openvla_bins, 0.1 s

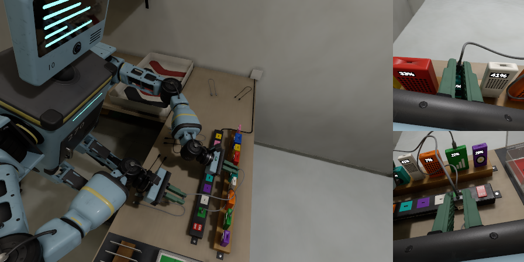R -52 237 644, 82 51 24, -24 70 -67, 14. L 161 164 772, 88 42 24, -26 82 -50, 9. Base. Camera 767, 9 -67 -73

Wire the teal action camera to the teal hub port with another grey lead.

128 128 128 128 128 128 1 125 129 127 129 132 124 0 128 128 128
